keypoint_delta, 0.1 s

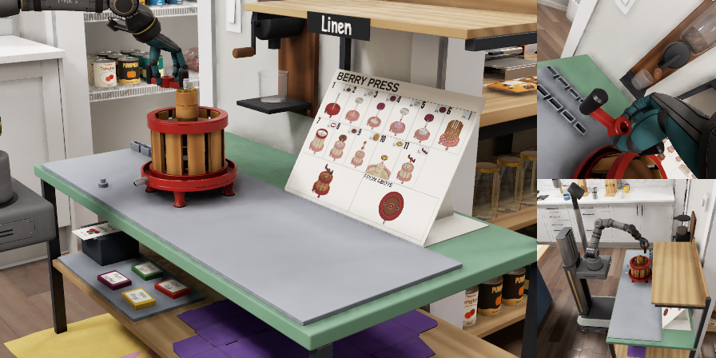R -232 318 1775, 0 100 0, 79 0 61, 26, tips 13 19 105, 18 59 105, 4 57 105. Base. Camera 558, 0 30 95, 100 0 0

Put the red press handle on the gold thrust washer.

R530459452512501508489501491t501516496i499490497m500494498
